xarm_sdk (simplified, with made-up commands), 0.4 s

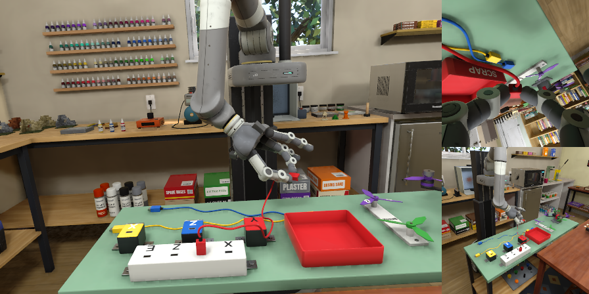R 515 -30 114, 27 70 -67, -67 63 39, 11, tips 0 -19 175, 30 94 176, 0 16 177, -30 95 176. Base. Camera 1178 -261 354, -97 8 -23, 10 99 -6
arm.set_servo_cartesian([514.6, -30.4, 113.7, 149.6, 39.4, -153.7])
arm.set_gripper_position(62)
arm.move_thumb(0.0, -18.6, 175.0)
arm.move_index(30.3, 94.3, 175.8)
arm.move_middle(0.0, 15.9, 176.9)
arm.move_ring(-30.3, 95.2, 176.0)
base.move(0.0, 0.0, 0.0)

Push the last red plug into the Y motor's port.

arm.set_servo_cartesian([522.2, -46.9, 125.8, 137.0, 21.1, -184.7])
arm.set_gripper_position(0)
arm.move_thumb(0.0, 5.2, 163.2)
arm.move_index(30.3, 94.2, 175.8)
arm.move_middle(0.0, -20.1, 157.0)
arm.move_ring(-30.3, 95.3, 176.0)
base.move(-0.2, 0.0, 0.0)
